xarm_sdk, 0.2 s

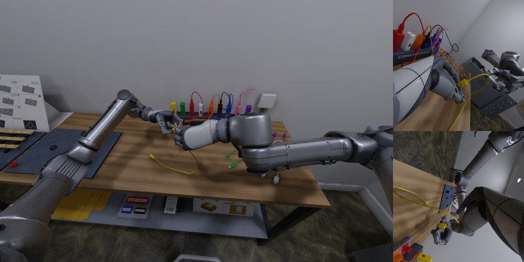R 487 76 218, 73 51 -46, -57 82 0, 14, tips 15 29 134, 16 73 135, 7 47 81, -11 43 72. L 563 129 155, -79 -55 -26, -57 82 0, 3, tips 18 -38 122, 19 -66 123, 7 -48 68, -12 -47 60. Base. Head 4 42. Camera 139 7 555, 74 5 -68, 7 -100 0
right.set_servo_cartesian([487.4, 76.4, 217.7, -179.5, 62.7, -144.5])
right.set_gripper_position(118)
right.move_thumb(15.1, 29.1, 133.8)
right.move_index(16.4, 72.8, 135.3)
right.move_middle(6.8, 46.6, 80.6)
right.move_ring(-10.6, 43.4, 71.8)
left.set_servo_cartesian([562.8, 128.5, 155.2, 179.9, -74.9, -145.1])
left.set_gripper_position(21)
left.move_thumb(17.7, -38.2, 121.8)
left.move_index(19.1, -65.5, 122.8)
left.move_middle(7.1, -48.3, 67.9)
left.move_ring(-11.6, -47.0, 60.1)
base.move(0.0, 0.0, 0.0)
head.move(4.3, 42.2)

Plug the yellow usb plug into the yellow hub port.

right.set_servo_cartesian([502.5, 86.6, 208.1, -179.5, 62.7, -144.5])
right.move_thumb(15.2, 29.0, 133.8)
right.move_index(16.3, 73.0, 135.2)
right.move_middle(6.8, 46.6, 80.7)
right.move_ring(-10.6, 43.3, 71.1)
left.set_gripper_position(0)
left.move_thumb(18.6, -52.9, 116.6)
left.move_index(21.3, -51.8, 116.4)
left.move_middle(7.1, -47.6, 68.4)
left.move_ring(-11.1, -46.3, 60.3)
head.move(4.2, 42.2)
